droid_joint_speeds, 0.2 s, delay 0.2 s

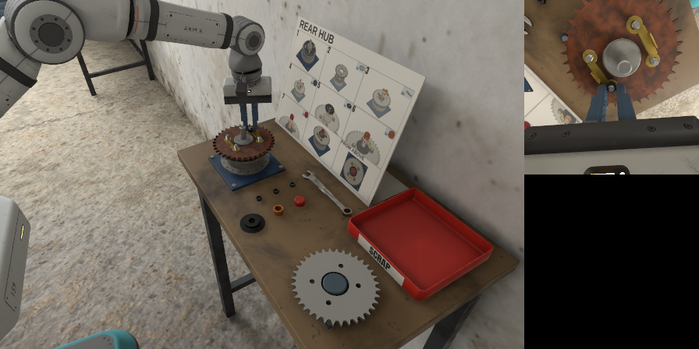R joints -14 52 60 0 68 124, 735 163 96, 0 0 -100, -93 36 0, 13. Torso joints 483. Base. Camera 498 -594 605, 25 72 -65, 93 -36 -4

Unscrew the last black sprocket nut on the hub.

[0.00, -0.01, 0.04, -0.01, -0.02, -2.21, 0.92, 0.000, 0.000, 0.000, 0.00]
